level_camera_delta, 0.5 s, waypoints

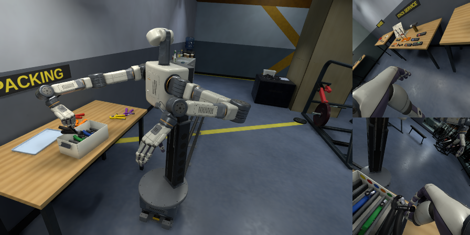R -583 555 928, -3 99 11, 95 7 -30, 5, tips 15 32 125, 16 60 126, 7 44 70, -10 41 63, -21 40 56. L -68 465 590, 0 100 -1, 76 0 65, 96, tips 15 12 123, 21 -106 124, 4 -106 125, -13 -107 122, -28 -104 102. Base. Camera 767, 3 44 90, 100 -7 0

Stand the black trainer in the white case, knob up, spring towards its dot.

R500499501503500500495t500506499i501495499m500500501r500500500l500500500 L500500499501501501500 B500500500
